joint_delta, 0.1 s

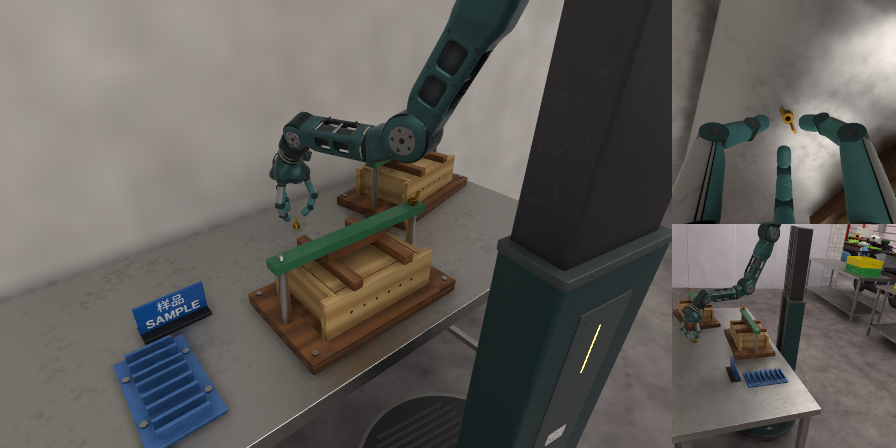R joints -28 18 71 -17 -53 -153, 505 197 51, 0 0 -100, -99 -12 0, 41, tips 0 -29 153, 25 15 152, -25 14 152. Torso joints 798. Base. Camera -397 542 573, 76 -40 -51, -47 -88 -2

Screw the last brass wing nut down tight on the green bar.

R504497469491532514501t500500500i500500500m500500500 B500500500
